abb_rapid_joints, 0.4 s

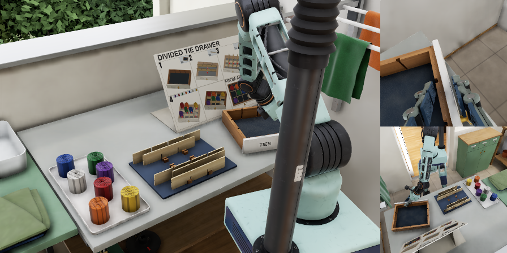R joints -4 49 -19 103 -47 37 126, 495 -277 63, -6 -65 -76, -100 9 0, 33. Torso joints 386. Base. Camera -555 484 816, 81 -29 -51, -33 -94 1
MoveAbsJ [-3.7,48.7,-19.3,103.2,-47.4,36.8,126.5], vmax, fine, tool0;
g_MoveTo 32.8;
Set_torso [385.8];
Set_base [0.0,0.0,0.0];

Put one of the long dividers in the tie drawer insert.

MoveAbsJ [-3.2,41.7,-18.7,103.9,-45.3,41.4,120.7], vmax, fine, tool0;
Set_base [-0.2,-0.1,0.0];
